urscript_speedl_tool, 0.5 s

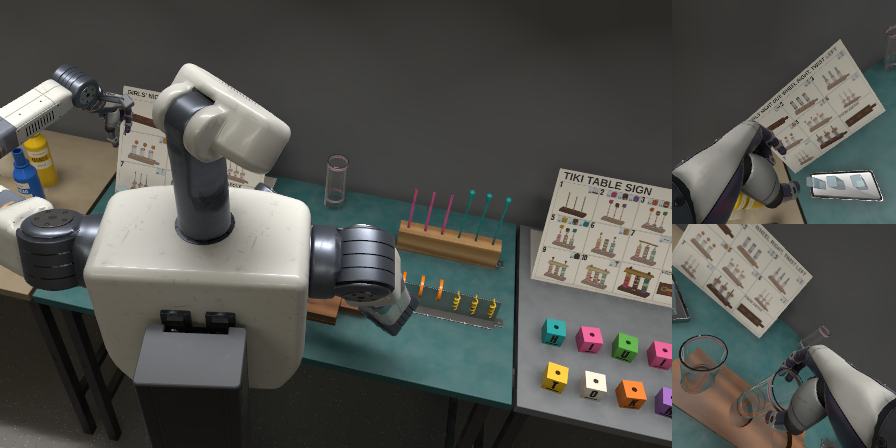R -83 1086 1036, 0 100 1, 12 -1 99, 51, tips 15 10 125, 24 77 126, 6 76 126, -10 42 56, -22 41 51. L -437 968 1224, 0 100 0, -25 0 -97, 27, tips 15 -18 124, 15 -76 126, 6 -43 75, -10 -40 66, -21 -39 59. Base. Camera 1281, 5 71 70, 100 -7 0

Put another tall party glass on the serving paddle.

speedl(in_tool([0.002, -0.018, 0.021, 0.00, 0.00, 0.00]), a=5) # right
rq_move(160) # right
set_thumb([-0.002, 0.002, -0.002]) # right
set_index([0.000, 0.000, 0.000]) # right
set_middle([0.000, 0.000, 0.000]) # right
set_ring([-0.001, 0.001, -0.002]) # right
set_little([-0.001, 0.002, -0.002]) # right
speedl(in_tool([0.000, 0.000, 0.000, 0.00, 0.00, 0.00]), a=5) # left
rq_move(185) # left
set_thumb([0.000, 0.000, 0.000]) # left
set_index([0.000, 0.000, 0.000]) # left
set_middle([0.000, 0.000, 0.000]) # left
set_ring([0.000, 0.000, 0.000]) # left
set_little([0.000, 0.000, 0.000]) # left
set_base([0.000, 0.000, 0.000])
